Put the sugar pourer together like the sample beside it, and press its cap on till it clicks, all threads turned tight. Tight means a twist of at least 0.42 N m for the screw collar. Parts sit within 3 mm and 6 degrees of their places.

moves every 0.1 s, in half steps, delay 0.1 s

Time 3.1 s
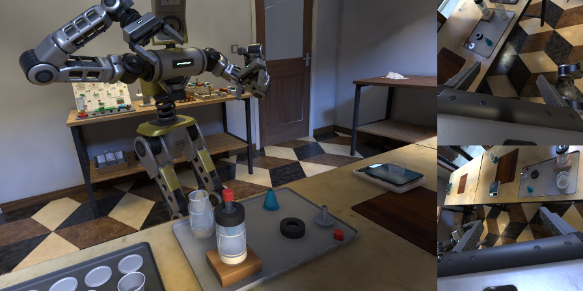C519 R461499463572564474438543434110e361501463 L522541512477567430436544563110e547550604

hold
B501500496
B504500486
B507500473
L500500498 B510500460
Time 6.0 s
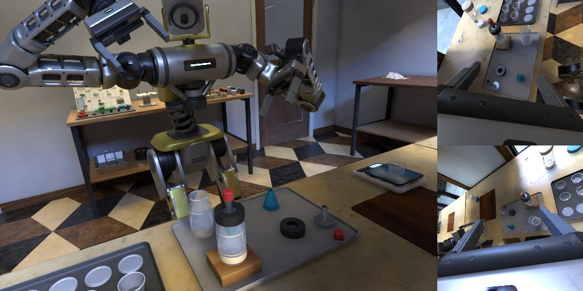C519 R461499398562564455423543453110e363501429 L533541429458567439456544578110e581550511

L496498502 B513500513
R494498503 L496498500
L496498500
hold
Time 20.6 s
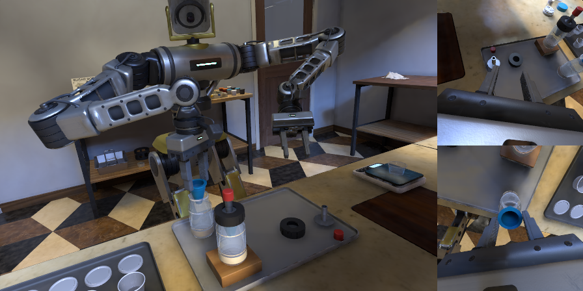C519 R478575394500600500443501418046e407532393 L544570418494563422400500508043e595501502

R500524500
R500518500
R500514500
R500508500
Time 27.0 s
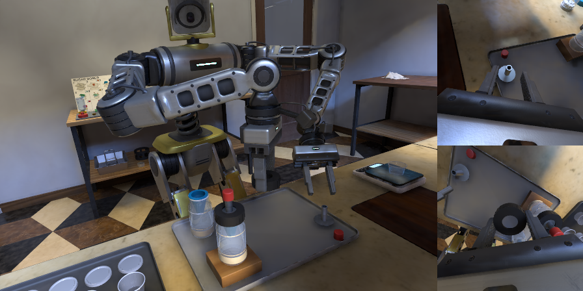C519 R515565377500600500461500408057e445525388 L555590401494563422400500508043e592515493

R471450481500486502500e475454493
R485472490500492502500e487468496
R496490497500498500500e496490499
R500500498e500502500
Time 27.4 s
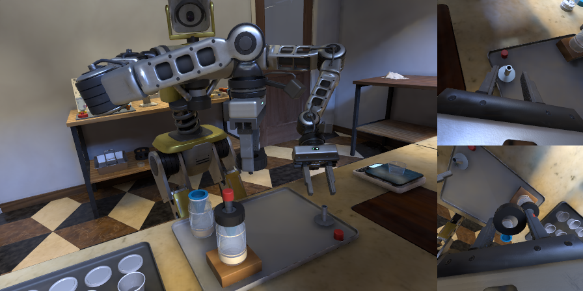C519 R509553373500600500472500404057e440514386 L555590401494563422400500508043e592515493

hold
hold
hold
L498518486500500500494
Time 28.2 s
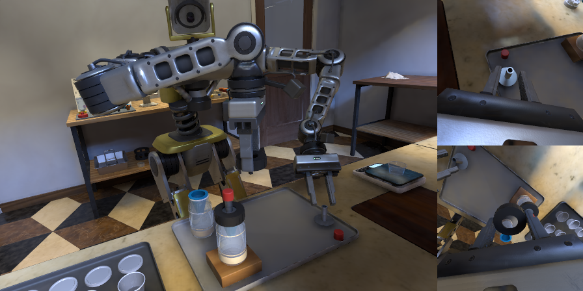C519 R509553372500600500472500404057e440514386 L555596397494563422400500508034e589520489

L499524488
L499514494
hold
hold
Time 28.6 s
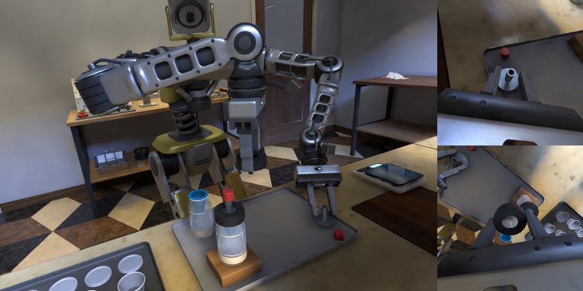C519 R509553372500600500472500404057e440514386 L555602394494563422400500508034e587524486

L498500500500500500475
hold
hold
hold
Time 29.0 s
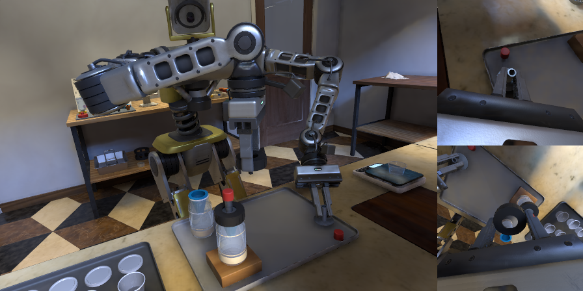C519 R509553372500600500472500404057e440514386 L554602394494563422400500508013e587524486

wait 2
R500500500500458500500 L496472500500506500500
R500500500500418500500 L486446502500514500500
R500500500500404500500 L456444505500520500500
R500500500500402500500 L423456512502522500500
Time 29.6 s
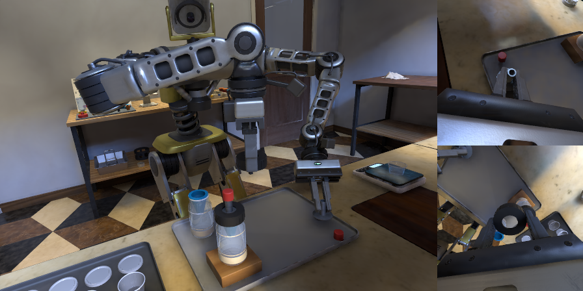C519 R509553372500600500501500400057e440514386 L553596394490563423401500513013e588519486

R500500500500400500500 L405462512502522500500
R498500500500400500500 L403464512500522500500
R500500500500402500500 L401466514500524500500
R500498500500402498500 L401464514500524500500
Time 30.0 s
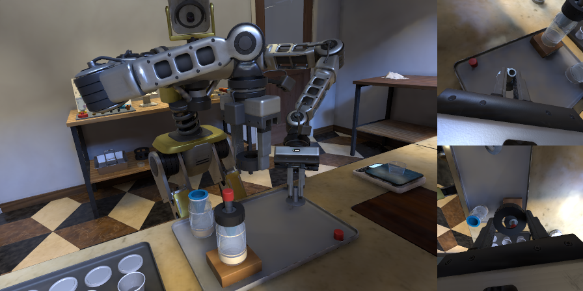C519 R509553372500600500568500427057e439513386 L534587396478563426404500529013e586511481

R500498500500400498500 L401464512500522500500
R500500500500400500500 L401466512500522502500
R500500500500402500500 L403466514500524502500
R500500500500402500500 L403466514500524500500
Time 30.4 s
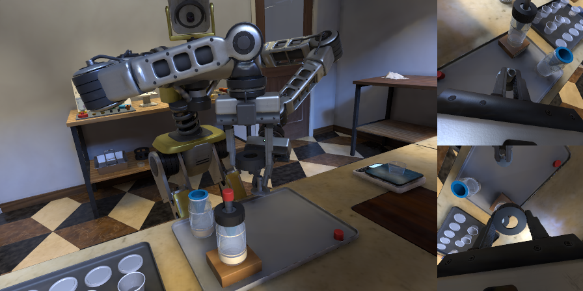C519 R509553372501600500600499492057e439513386 L513580399465563431411500545013e579504473

R500500500500400500500 L407466514500522500500
R500500500500400500500 L413468513500520500500
R500500502500402500500 L429474511498516500500
R500500502500408500500 L447480509498512500500
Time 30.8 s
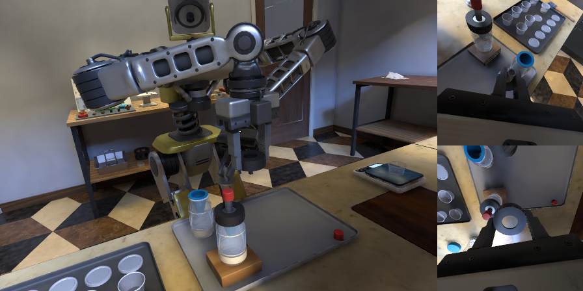C519 R509553372500600501579499562057e439512386 L492572401454563438419500559013e569496465

R500500500500442500500 L472490505500508502500
R502500500500478500500 L492496501
L500500500500500500500
R500500500
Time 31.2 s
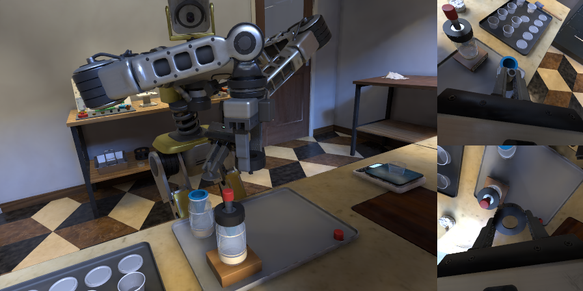C519 R509553372500600501545499589057e439512386 L485570403450563440423500564013e566494462

L500500500
L498500496
L488500483
L474502469
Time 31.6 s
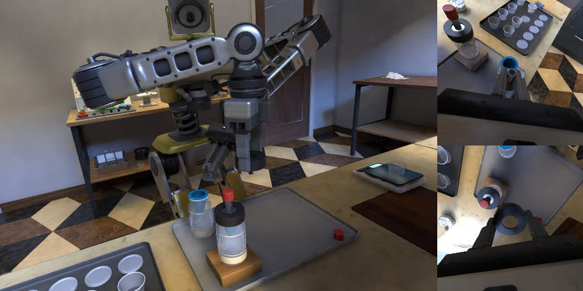C519 R509553372500600501545499590057e439512386 L485570402450563440423500564013e565494462

L467504462
L467506464
L478510472
L488514485
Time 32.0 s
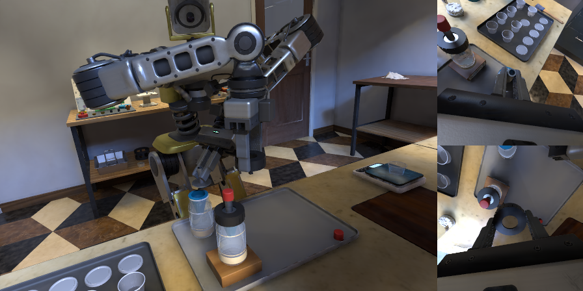C519 R509553372500600501545499589057e439512386 L479571395450563440423500564013e557494457

L495512495
L498510498
L500510500
L500510500
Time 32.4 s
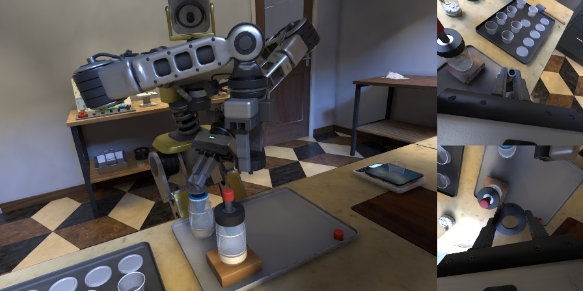C519 R509553372500600501545499589057e439512386 L477573393450563440423500564013e555497456

L502510500
L502510500
L500508500
L500506500
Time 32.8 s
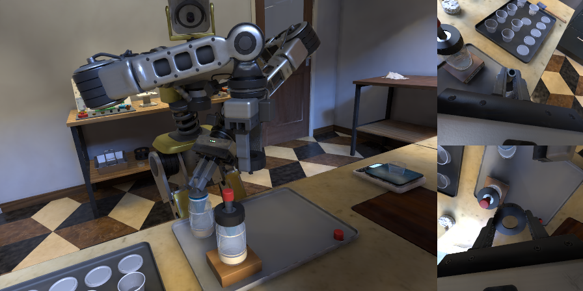C519 R509553372500600501545499589057e439512386 L477576393450563440423500564013e555499455

hold
hold
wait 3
L498500502
hold
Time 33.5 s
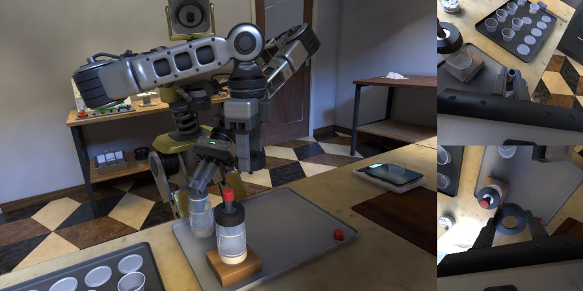C519 R509553372500600501545499589057e439512386 L477576393450563440423500564013e555500455

hold
hold
L500500500500500500523
hold
hold
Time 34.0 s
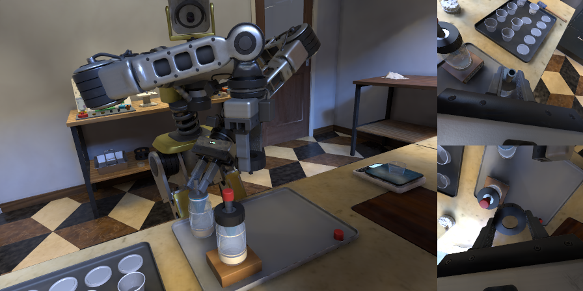C519 R509553372500600501545499589057e439512386 L477576393450563440423500564036e555500455

hold
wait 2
L503500506495506507522
R496500502 L508502513488512514540
R480498517500496500500 L508510513484516520522
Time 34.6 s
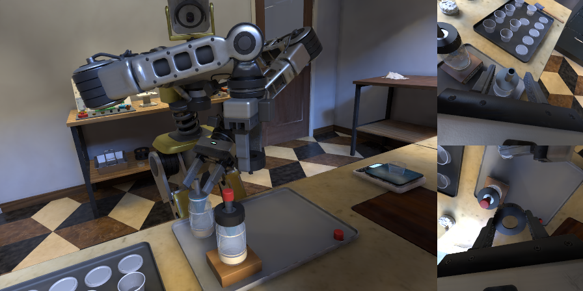C519 R508553372500600501545499589057e439512386 L477577394447560440425499566071e557502456

R460496531500490500500 L503518510483518522500
R441498544500488500500 L496534500481520523500
R432504551500486500500 L493546491479520523500
R428520553500484502500 L490552487481520523500
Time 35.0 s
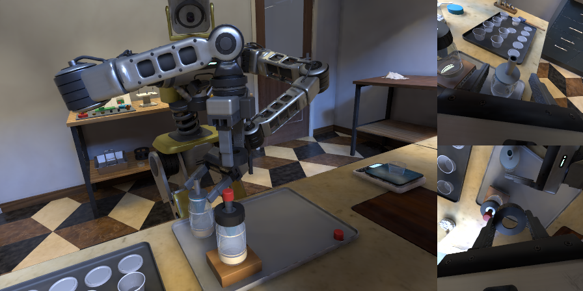C519 R499553380500600500538500592057e430512385 L477582395430542442435498576078e568525465

R430534553502484502500 L491550489483518522500
R438544548502484502500 L491542491484516518500
R445546541500486500500 L493534495488512516497
R456540534500488500500 L496522499491508511500
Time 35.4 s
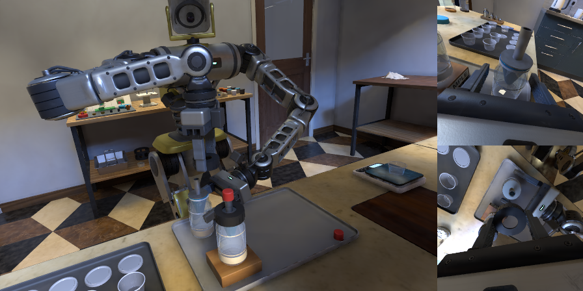C519 R484561390500600500527500596057e415516387 L476592392418523447446500584076e563551474

R467530524500492500500 L496516500495506509474e480520504
R483522512500496502500 L498506500497504504500
R496520502 L500506500
R500526500
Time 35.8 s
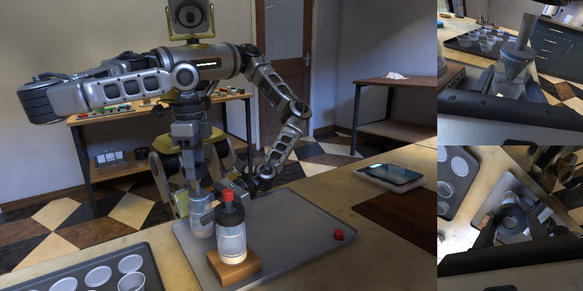C519 R478567395499600500522501598057e407518390 L475594393415517450449500586056e558557476

R500534500 L500506500502500500491
R500540498
R500540498
R500526500
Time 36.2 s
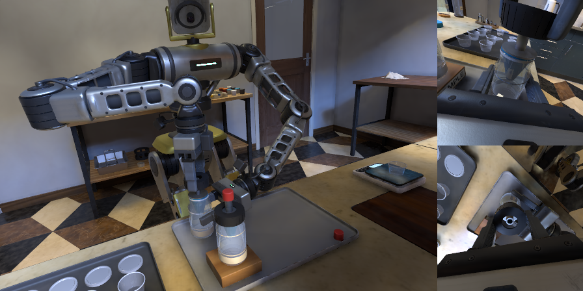C519 R478574394499600500522500598057e407521390 L475594392415517450450500586056e558557476

R500510500
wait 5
R500498498
hold
R500500498
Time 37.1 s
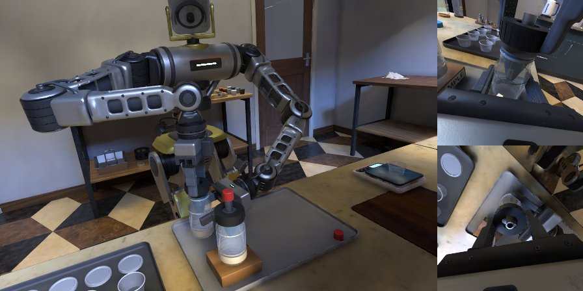C519 R478577395499600500522500598057e407522391 L475594392415517450450500586056e558557476

hold
hold
R500504500
R502508500
R502510500
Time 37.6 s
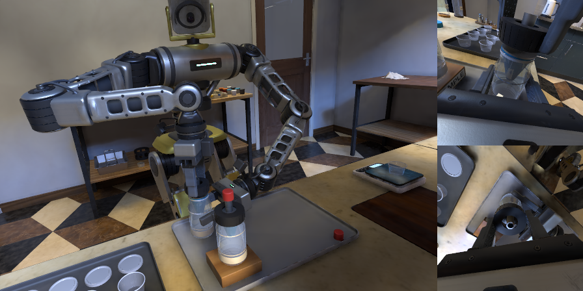C519 R478577394499600500522501598057e407522391 L475594392415517450450500586056e558557476

R500510500
R500510500502500498500
R500510500
R500510500500500500500
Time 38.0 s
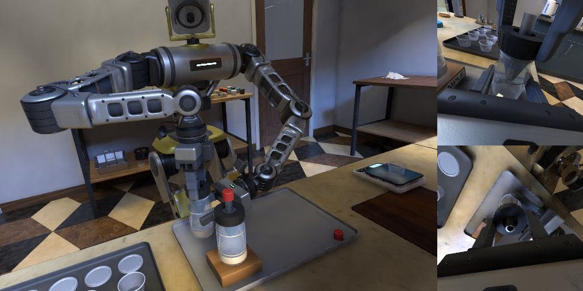C519 R479579394500600500522500598057e407523391 L475594392415517450450500586056e558557476

R500510500
R500510500
R500508500
R500508500
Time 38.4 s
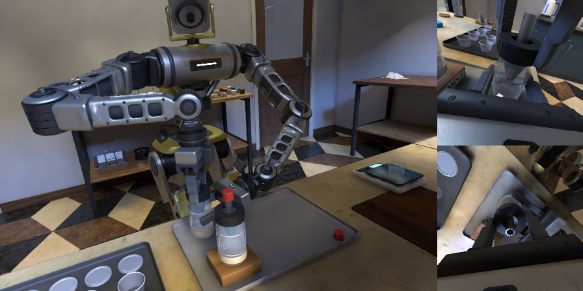C519 R479581395500600500522500598057e407524391 L475594392415517450450500586056e558557476

R500508500
R500506500 L502506500500498500500
R500504500
hold
